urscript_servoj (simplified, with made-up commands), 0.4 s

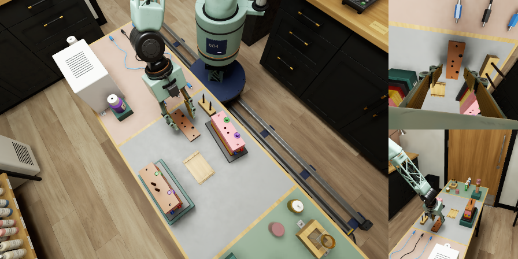R joints 13 29 120 42 27 -99, 726 -61 68, 23 25 -94, -74 67 0, 74. Torso joints 46. Base. Camera 1054 95 815, -36 -12 -93, -19 98 -6
servoj([0.2328, 0.5123, 2.0983, 0.7343, 0.4640, -1.7192])
rq_move(148)
set_torso([0.046])
set_base([0.000, 0.000, 0.0000])

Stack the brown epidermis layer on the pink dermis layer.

servoj([0.2314, 0.5242, 2.1031, 0.7523, 0.4494, -1.7391])
set_base([0.000, 0.000, 0.0003])
